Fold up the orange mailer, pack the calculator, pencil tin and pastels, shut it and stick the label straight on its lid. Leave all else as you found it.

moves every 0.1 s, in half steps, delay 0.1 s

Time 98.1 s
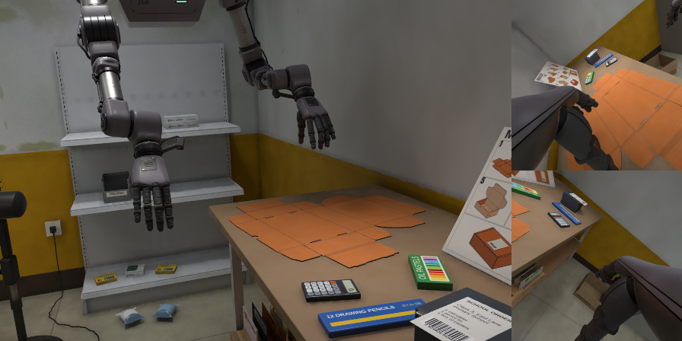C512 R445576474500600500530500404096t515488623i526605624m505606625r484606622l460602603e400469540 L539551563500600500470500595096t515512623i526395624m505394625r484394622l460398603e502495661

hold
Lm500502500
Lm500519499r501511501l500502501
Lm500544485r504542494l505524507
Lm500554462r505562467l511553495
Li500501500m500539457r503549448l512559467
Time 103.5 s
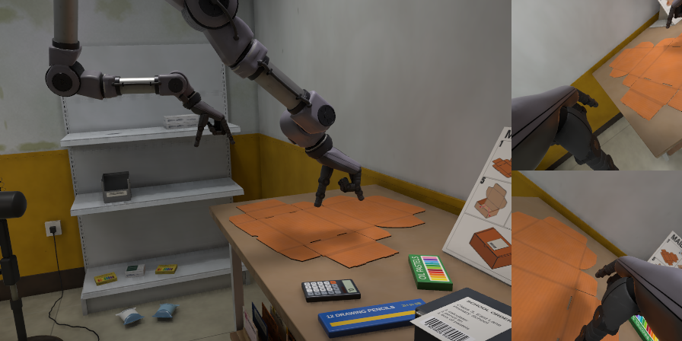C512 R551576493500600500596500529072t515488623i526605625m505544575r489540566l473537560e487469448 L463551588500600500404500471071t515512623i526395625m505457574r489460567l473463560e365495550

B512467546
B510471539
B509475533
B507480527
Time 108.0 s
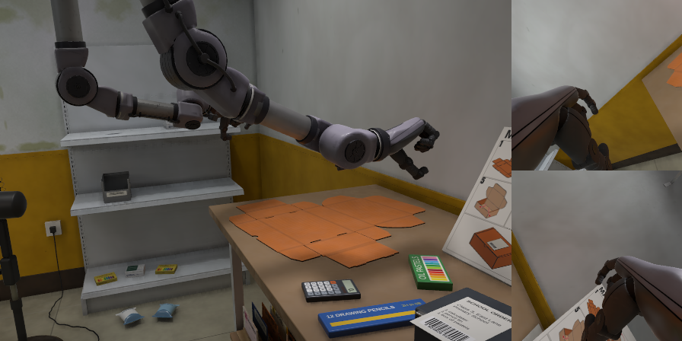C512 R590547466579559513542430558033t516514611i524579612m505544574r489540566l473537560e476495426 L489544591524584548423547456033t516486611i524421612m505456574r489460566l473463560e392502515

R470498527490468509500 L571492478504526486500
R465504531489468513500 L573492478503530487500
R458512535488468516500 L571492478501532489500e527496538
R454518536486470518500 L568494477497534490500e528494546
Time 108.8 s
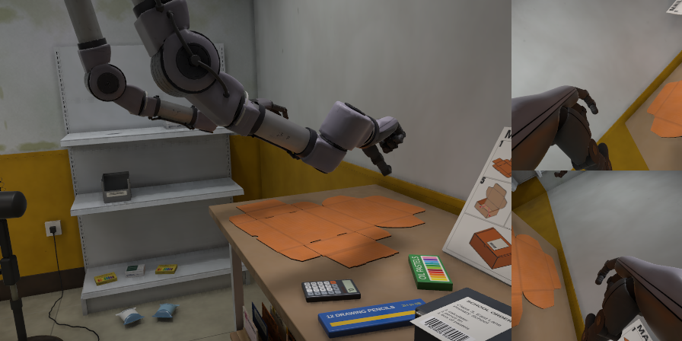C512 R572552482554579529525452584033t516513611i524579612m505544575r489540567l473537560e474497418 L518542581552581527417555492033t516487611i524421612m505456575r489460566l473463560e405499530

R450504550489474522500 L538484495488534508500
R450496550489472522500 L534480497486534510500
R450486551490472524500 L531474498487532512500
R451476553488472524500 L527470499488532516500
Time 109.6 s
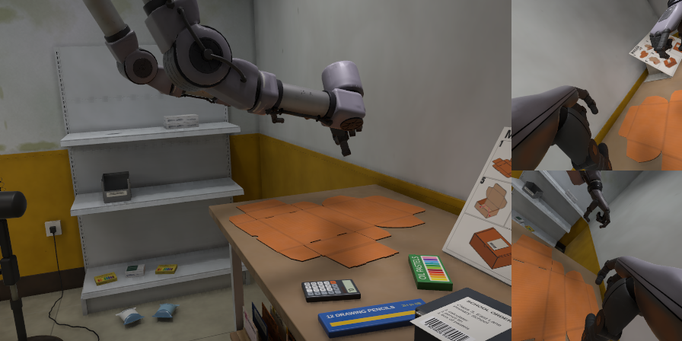C512 R550544501517596524502475597033t516513611i524579612m505544575r489540567l473537560e479494423 L530531576538592495410538523033t516487611i524421612m505456575r489460566l473463560e422488549

R467426524476476519500 L525460487501520525500
R471420516474478518500 L525460487502518522500
R477424506477482515500 L523464485503514520500
R482436501480488512500 L520470488505510517500
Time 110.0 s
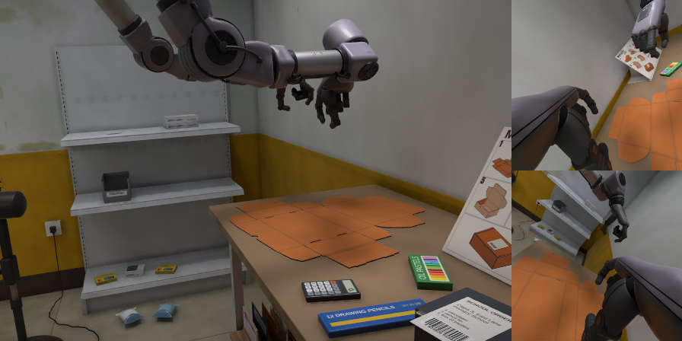C512 R544529504504600508489492599033t516513611i524579612m505544575r489540567l473537560e485490429 L534524574522597492409523535033t516487611i524421612m505456575r489460566l473463560e433480553

R485450498486492508500 L514478490504508513500
R489460499489494505500 L509484493503506510500
R494478500 L505492495
hold
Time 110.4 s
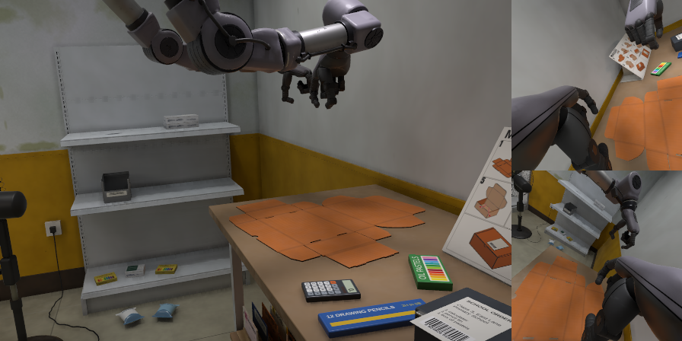C512 R542521503500600500486500599033t516513611i524579612m505544575r489540567l473537560e487488432 L536520572514599494409515539033t516487611i524421612m505456575r489460566l473463560e438477553

hold
hold
hold
R500504500 L500504500
R500510500e502510501 L500512500e500512500
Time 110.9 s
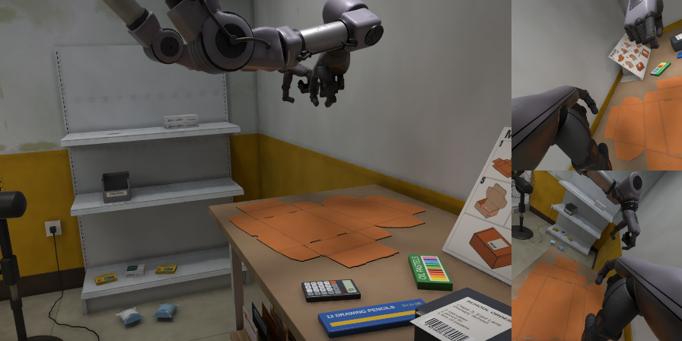C512 R541521503500600500486500599033t516513611i524579612m505544575r489540567l473537560e487488432 L536520572514599494409516539033t516487611i524421612m505456575r489460566l473463560e438477553

R500520500e502522501 L500520500e500524500
R500530500e502532501 L500530500e498534501
R500538500e502538501 L500538500e500540500
R500544500e500542500 L500544500e500542500
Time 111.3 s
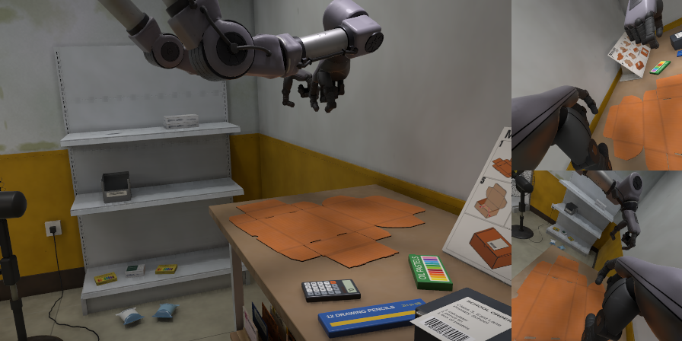C512 R541526503500600500485500599033t516513611i524579612m505544575r489540567l473537560e487494432 L536526572514599494409516539033t516487611i524421612m505456575r489460566l473463560e438483553

R500550500e500542500 L500550500e500544500
R500552500e500542500 L500552500e499542498
R500546500e500542500 L500546500e500542500
R500544500e500542500 L500544500e500542500
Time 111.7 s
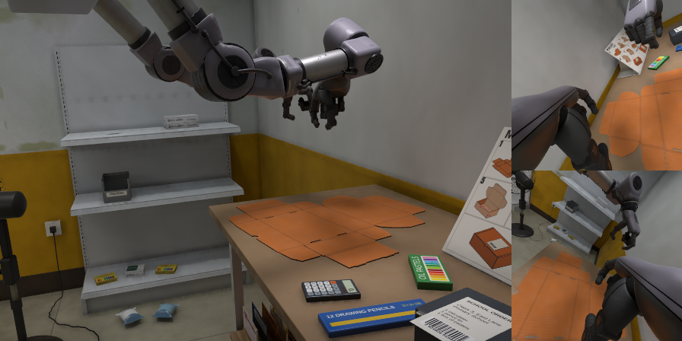C512 R541537503500600500485500599033t516513611i524579612m505544575r489540567l473537560e487504432 L536536572514599494409516539033t516487611i524421612m505456575r489460566l473463560e438492553

R500540500e500542500 L500540500e500542500
R498542501e500542500 L500542500e500542500
R500538500e501540502 L500538500e500542500
R500542500e502542501 L500542500e500544500
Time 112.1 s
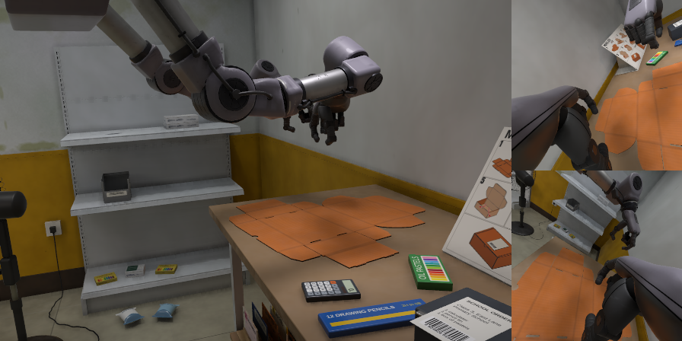C512 R541545503500600500485500599033t516513611i524579612m505544575r489540567l473537560e487513432 L536545572514599494409516539033t516487611i524421612m505456575r489460566l473463560e438501553

R500544500e502542499 L500544500e500544500
R500544500e500542500 L500544500e500544500
R500542500e502542501 L500542500e500544500
R500542500e502542501 L500542500e500542500
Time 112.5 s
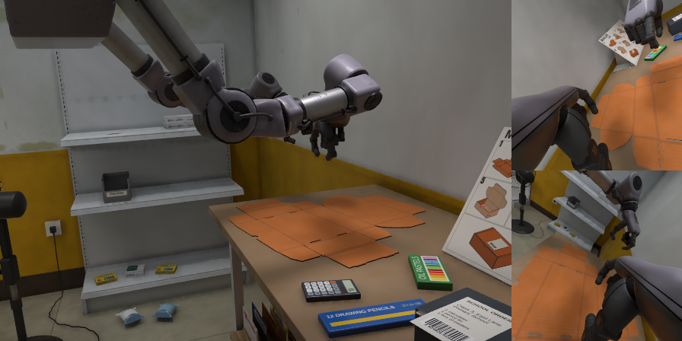C512 R541555503500600500485500599033t516513611i524579612m505544575r489540567l473537560e487522432 L536554572514599494409516539033t516487611i524421612m505456575r489460566l473463560e438510553

R500542500e500542500 L500542500e500542500
R500540500e500540500 L500540500e500542500
R500542500e502542499 L500542500e500542500
R500540500e502540501 L500540500e500542500
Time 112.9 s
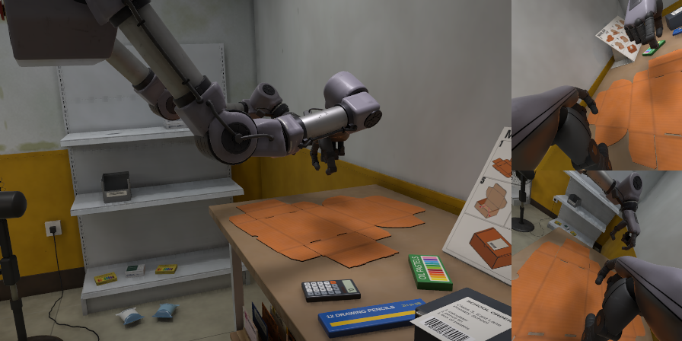C512 R541563503500600500485500599033t516513611i524579612m505544575r489540567l473537560e487530432 L536563572514599494409516539033t516487611i524421612m505456575r489460566l473463560e438519553

R500544500e500542500 L500544500e500542500
R500538500e502540501 L500540500e500542500
R500542500e500542500 L500542500e500542500
R500542500e500542500 L500542500e500542500
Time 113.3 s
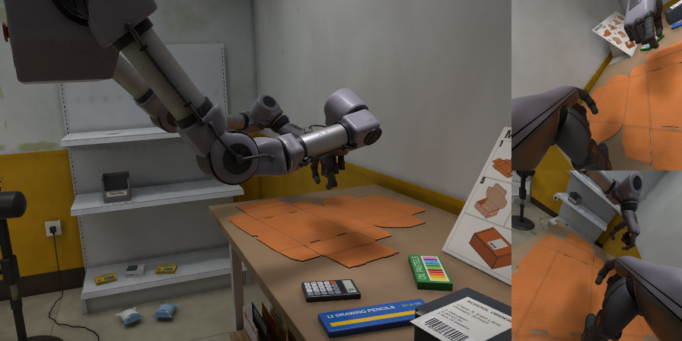C512 R541572503500600500485500599033t516513611i524579612m505544575r489540567l473537560e487539432 L536572572514599494409516539033t516487611i524421612m505456575r489460566l473463560e438528553

R500542500e500542500 L500542500e500542500
R500540500e502542501 L500540500e500542500
R500544500e500542500 L501542502e500544500
R500542500e500542500 L500542500e500542500
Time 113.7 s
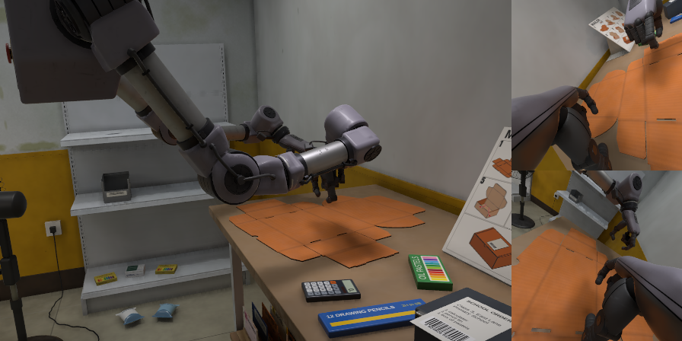C512 R541580503500600500485500599033t516513611i524579612m505544575r489540567l473537560e487546432 L536580572514599494409516539033t516487611i524421612m505456575r489460566l473463560e438535553

R500542500e500542500 L500542500e500542500
R500538500e502540501 L500538500e500542500
R500532500e502540501 L500534500e498542501
R500526500e502536501 L500526500e498538501
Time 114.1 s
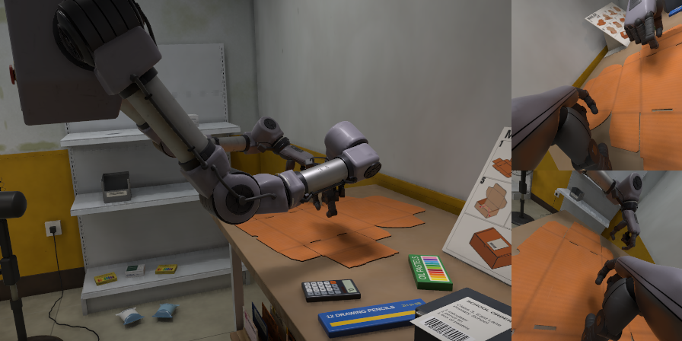C512 R541589503500600500485500599033t516513611i524579612m505544575r489540567l473537560e487557432 L536589572514599494409516539033t516487611i524421612m505456575r489460566l473463560e438546553

R500518500e502524501 L500518500e498526501
R500508500
hold
hold
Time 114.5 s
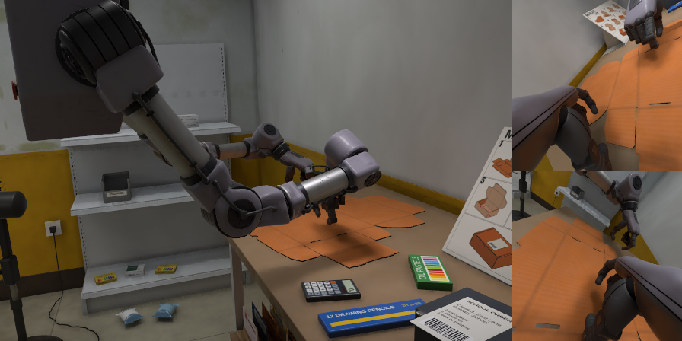C512 R541592503500600500486500599033t516513611i524579612m505544575r489540567l473537560e487560432 L536592572514599494409516539033t516487611i524421612m505456575r489460566l473463560e438549553

hold
hold
R500514500 L499510498
R500526500 L501518498
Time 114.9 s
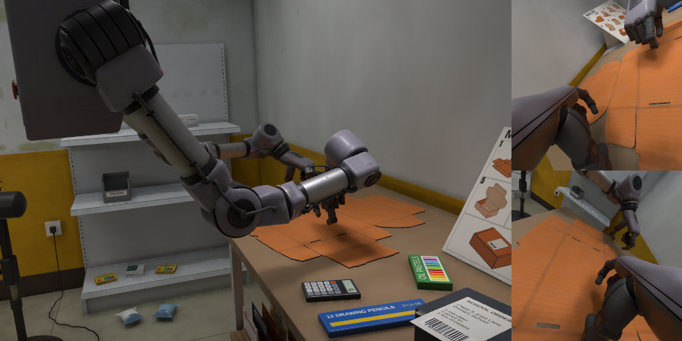C512 R541593503500600500485500599033t516513611i524579612m505544575r489540567l473537560e487560432 L536593572514599494409516539033t516487611i524421612m505456575r489460566l473463560e438549553

R499532498500498500500 L501524498
R501528498500498500500 L501522498
R501524498 L501520498
R499520498 L501520498
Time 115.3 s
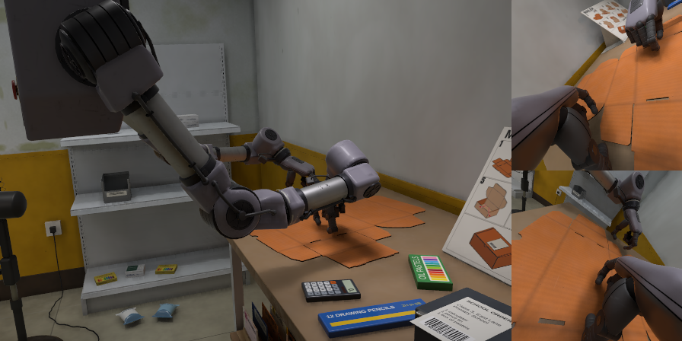C512 R542599503500600500485500599033t516513611i524579612m505544575r489540567l473537560e487561432 L537597571514599494409516539033t516487611i524421612m505456575r489460566l473463560e438549552

R495520495 L499516498
R494522493 L499512498
R494524493 L502508493
L505504488
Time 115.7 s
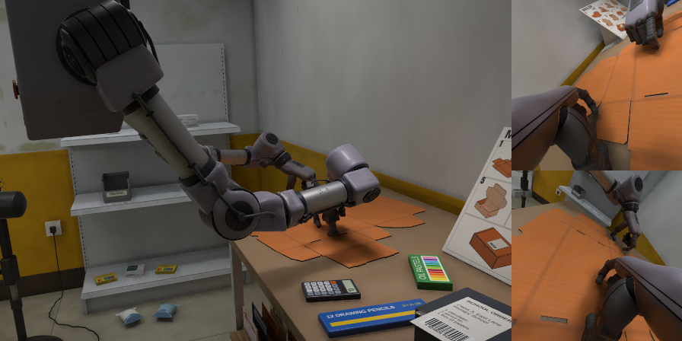C512 R542600502500600501485499599033t516513610i524580611m505544575r489540567l473537560e486561431 L537600571514599494409516539033t516487611i524421612m505456575r489460566l473463560e439549552

Rt500500502i500499502 L504504484
L504504484
hold
Rt499500503 L502504491499500498500t501499501
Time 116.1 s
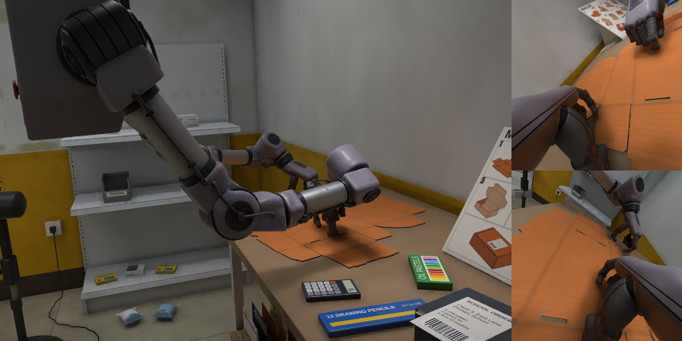C512 R542600503500600501484499599034t516513610i524579611m505544575r489540567l473537560e486561431 L538600569514599494409515539034t514488611i524421612m505456575r489460566l473463560e440549551

Ri500500503 L500504492
Lt502498500
hold
L499506490t502497500
L501504489t503497500
Rt499501502 L501498489
Rt499502503i500502502 L501490487t503496500
